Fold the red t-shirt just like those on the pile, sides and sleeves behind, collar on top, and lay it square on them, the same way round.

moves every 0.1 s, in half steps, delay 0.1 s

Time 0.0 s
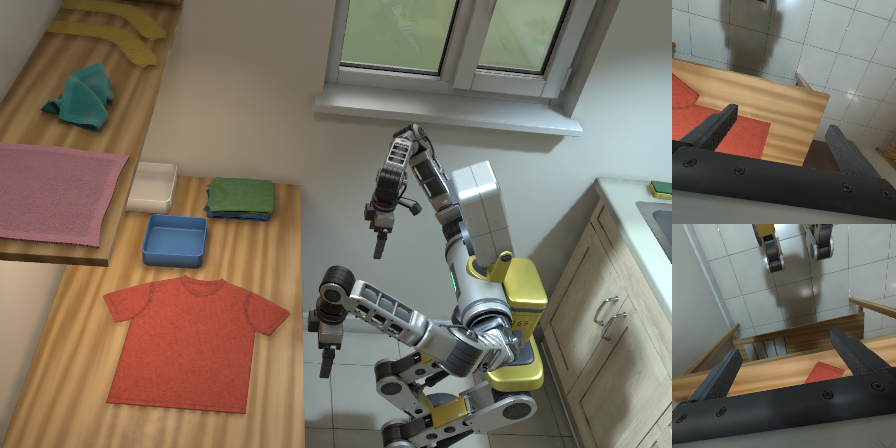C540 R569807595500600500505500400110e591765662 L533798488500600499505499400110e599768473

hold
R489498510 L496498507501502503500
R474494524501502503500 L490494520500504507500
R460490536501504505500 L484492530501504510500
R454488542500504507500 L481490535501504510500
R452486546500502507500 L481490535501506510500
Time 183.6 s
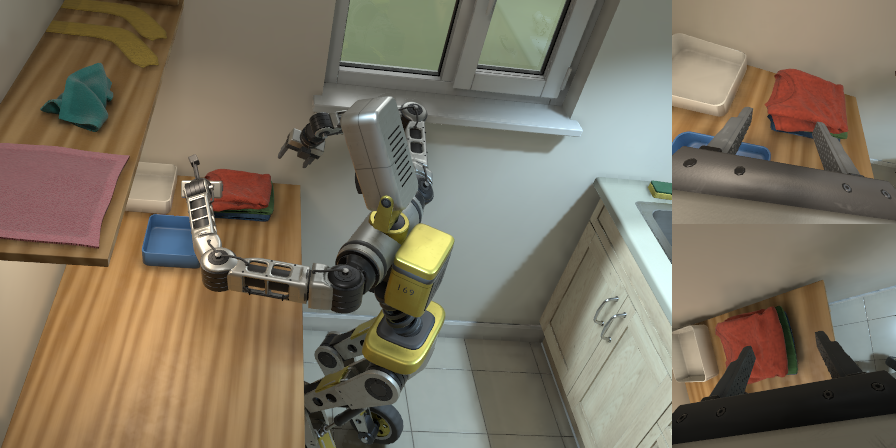C540 R509819696467588533594533505076e596769699 L443818651500555584600492505076e470792539

R509494493 L455494482503500490500
R508494495 L458494484504500493500
L476498490503500495500
hold
R501500498
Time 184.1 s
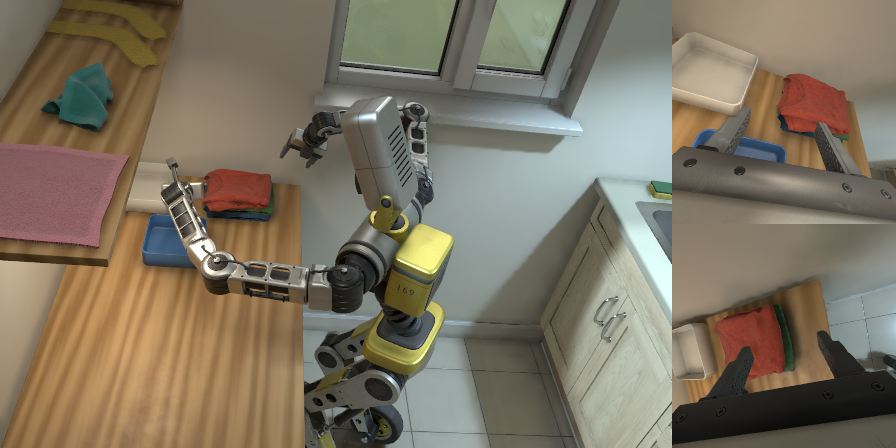C540 R510817696468589533594533505080e597769699 L435818648504552585599486504080e470794540

hold
hold
hold
hold
hold
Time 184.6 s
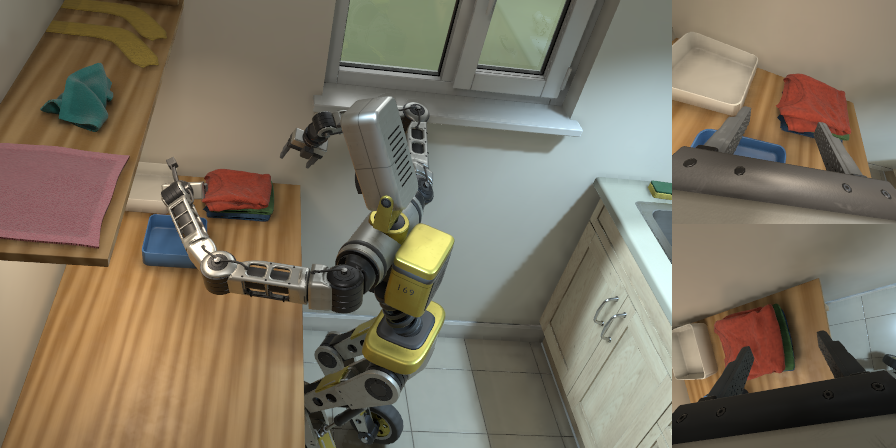C540 R510817695468589533594533505080e597769699 L435818648503552585599486505080e470794540

hold
hold
hold
hold
hold
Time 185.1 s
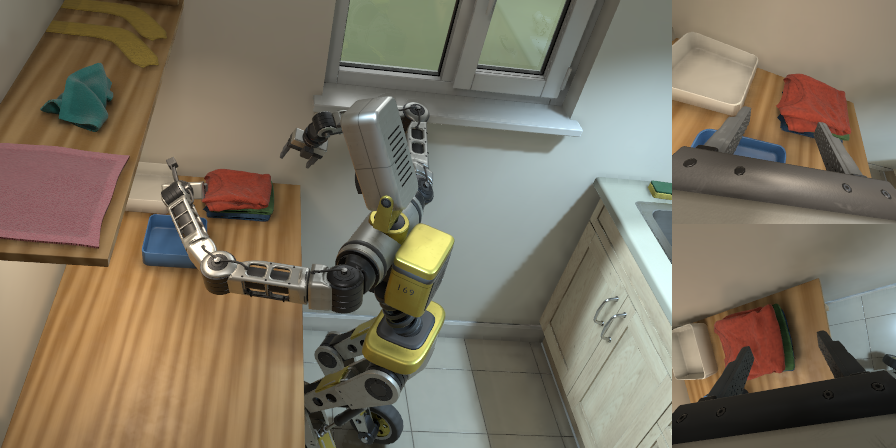C540 R510817695468589533594533505080e597769699 L435817648503552585599486505080e470794539

done
